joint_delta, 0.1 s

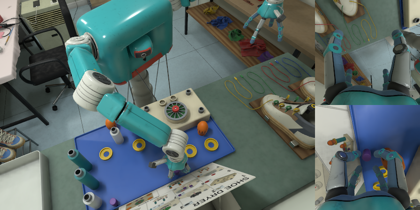R joints 101 42 -127 67 -50 56 97, 573 -283 865, -1 -1 -100, -32 95 0, 44, tips 0 -29 123, 28 0 123, 0 29 123, -29 0 123. L joints 96 59 -61 74 -80 111 -51, 522 297 1145, 0 0 -100, 0 -100 0, 126, tips 0 73 123, 73 0 123, 0 -73 123, -73 0 123. Torso joints 426. Base. Camera 760 -470 1631, -48 37 -80, 70 71 -9

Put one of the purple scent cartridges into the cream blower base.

R491497501497497487500494t500505500i495500500m500495500r506500500 L500499500499500500500500 B500500500
